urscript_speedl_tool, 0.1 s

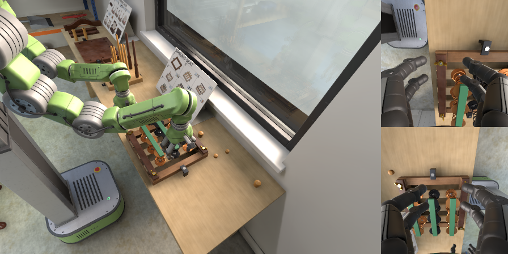R 14 673 468, 0 100 0, -83 0 -56, 59, tips 18 -37 146, 18 38 146, -18 37 146, -18 -37 146. L -241 761 709, 0 100 0, 85 0 53, 60, tips 19 38 147, 18 -38 147, -18 -38 147, -18 38 147. Base. Camera 911, 7 75 66, 100 -9 0

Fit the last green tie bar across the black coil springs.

halt
